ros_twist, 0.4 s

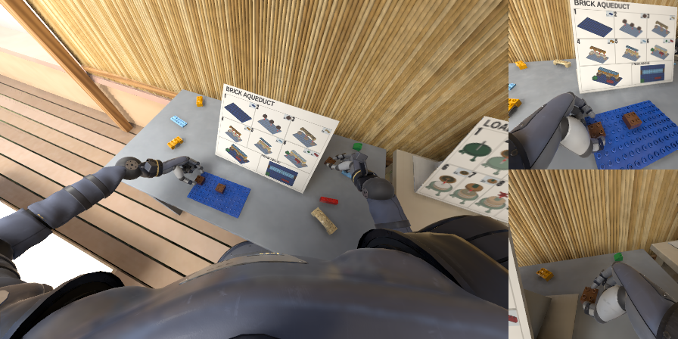R 432 -365 818, 55 43 -72, 62 -79 0, 14, tips 16 27 124, 15 68 125, 6 45 62, -10 43 56, -22 41 51. L 459 172 784, -31 -53 -79, -86 51 -1, 25, tips 16 -19 124, 15 -74 125, 6 -43 71, -10 -40 61, -22 -40 55. Base. Head -8 60. Camera 117 -9 1384, 49 -7 -87, -14 -99 0

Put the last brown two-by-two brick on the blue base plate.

right_twist: {linear: {x: -0.220, y: 0.078, z: -0.003}, angular: {x: 0.05, y: -0.08, z: -0.01}}
right_gripper: {position: 0.000}
right_thumb: {thumb_x: 0.000, thumb_y: 0.000, thumb_z: 0.000}
right_index: {index_x: 0.000, index_y: 0.000, index_z: 0.000}
right_middle: {middle_x: 0.000, middle_y: 0.000, middle_z: 0.000}
right_ring: {ring_x: 0.000, ring_y: 0.000, ring_z: 0.000}
right_little: {little_x: 0.000, little_y: 0.000, little_z: 0.000}
left_twist: {linear: {x: 0.014, y: 0.084, z: 0.091}, angular: {x: 0.17, y: -0.11, z: 0.00}}
left_gripper: {position: 0.028}
left_thumb: {thumb_x: -0.001, thumb_y: 0.006, thumb_z: 0.000}
left_index: {index_x: 0.000, index_y: -0.009, index_z: 0.000}
left_middle: {middle_x: 0.000, middle_y: 0.000, middle_z: 0.007}
left_ring: {ring_x: 0.000, ring_y: 0.001, ring_z: 0.006}
left_little: {little_x: 0.000, little_y: 0.001, little_z: 0.004}
cmd_vel: {linear: {x: 0.000, y: 0.000}, angular: {z: 0.000}}
head: {pan: 0.00, tilt: 0.00}
